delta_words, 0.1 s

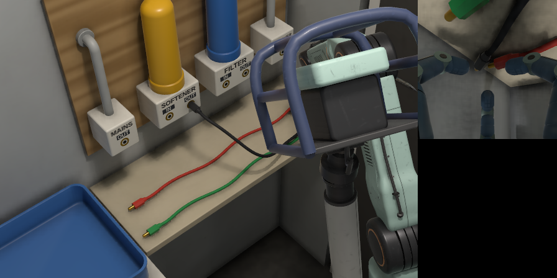R 228 1236 1357, 5 89 46, -89 -16 42, 47, tips 0 -32 133, 27 16 133, -27 16 133. Camera 1276, -4 72 70, 100 6 0

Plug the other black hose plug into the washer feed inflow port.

R right 2 down 1 away 4 tipaway 0t500501499i500500500m500500500
